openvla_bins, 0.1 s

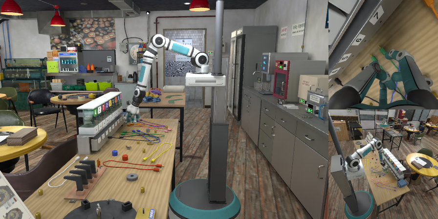R -283 96 1992, -40 87 30, 88 46 -16, 39, tips 0 28 100, 20 -6 147, 16 22 108, -16 22 108, -20 -6 146. Base. Camera 1418, -1 -98 -21

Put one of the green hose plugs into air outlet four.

128 139 131 129 121 127 63 128 128 128 128 128 128 128 128 128 128 128 128 128 128 128 128 128 128
